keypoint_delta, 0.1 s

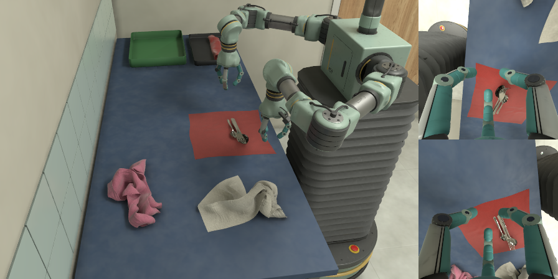R 76 743 1360, 0 100 0, 70 0 -71, 44, tips 0 -31 146, 26 15 146, -26 15 146. L 214 768 1043, 0 100 0, -64 0 -77, 48, tips 0 32 146, 28 -16 147, -28 -16 147. Base. Camera 874, 0 61 80, 100 0 0

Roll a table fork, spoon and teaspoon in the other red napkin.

R536519482491501497509501503t500499500i502501500m499500500 L507516510497500503503500498t500501500i500500500m500500500 B500500500
